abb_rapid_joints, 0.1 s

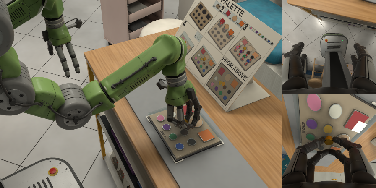R joints 9 2 32 81 112 133 103, 516 -348 53, 8 -33 -94, 98 21 1, 17, tips 18 -16 146, 18 17 146, -18 6 143, -18 -6 143. L joints -26 -57 81 93 108 162 -136, 303 90 111, 0 0 -100, 0 -100 0, 126, tips 18 74 147, 18 -74 147, -18 -74 147, -18 74 147. Torso joints 657. Base. Camera 45 -822 803, 39 61 -69, 84 -55 -2
T_ROB_R: MoveAbsJ [9.2,2.0,31.8,80.6,111.6,133.5,102.8], vmax, fine, tool0;
T_ROB_R: g_MoveTo 17.2;
T_ROB_R: Set_thumb [17.9,-16.4,145.7];
T_ROB_R: Set_index [18.4,16.7,145.7];
T_ROB_R: Set_middle [-18.4,5.5,142.8];
T_ROB_R: Set_ring [-18.4,-5.8,142.8];
T_ROB_L: MoveAbsJ [-25.8,-56.9,81.4,92.9,107.9,161.6,-136.3], vmax, fine, tool0;
T_ROB_L: g_MoveTo 126.1;
T_ROB_L: Set_thumb [18.4,74.0,146.6];
T_ROB_L: Set_index [18.4,-74.1,146.5];
T_ROB_L: Set_middle [-18.4,-74.1,146.5];
T_ROB_L: Set_ring [-18.4,74.1,146.5];
Set_torso [656.5];
Set_base [0.0,0.0,0.0];

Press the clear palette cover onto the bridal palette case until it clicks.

T_ROB_R: MoveAbsJ [9.2,2.2,30.2,80.2,112.8,131.8,104.4], vmax, fine, tool0;
T_ROB_R: g_MoveTo 2.5;
T_ROB_R: Set_thumb [18.8,0.5,138.7];
T_ROB_R: Set_index [18.4,-7.3,134.8];
T_ROB_R: Set_middle [-18.4,-7.4,135.9];
T_ROB_R: Set_ring [-18.4,7.1,135.9];
T_ROB_L: MoveAbsJ [-25.8,-56.8,82.0,92.2,107.8,161.8,-136.5], vmax, fine, tool0;
Set_torso [655.4];
